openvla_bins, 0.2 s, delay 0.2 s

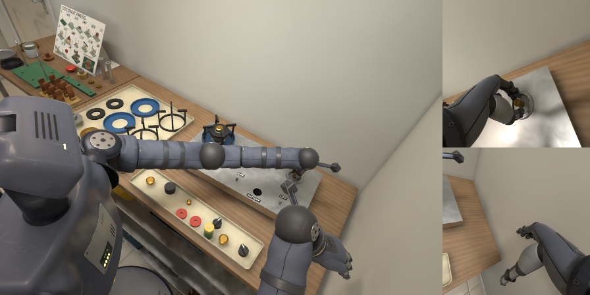R 216 265 611, -9 70 71, 99 2 11, 96, tips 15 -12 123, 21 106 124, 4 106 125, -13 107 122, -28 104 102. L 301 107 1047, -9 70 71, -26 67 -70, 21, tips 15 -29 124, 23 -65 126, 7 -65 125, -10 -40 66, -21 -39 59. Base. Camera 871, 9 -70 -71

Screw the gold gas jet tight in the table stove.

128 128 128 128 128 128 255 128 128 128 128 128 128 128 128 128 128 128 128 128 128 128 128 128 128 128 131 131 27 128 128 128 128 129 128 128 129 128 128 128 128 128 128 128 128 128 128
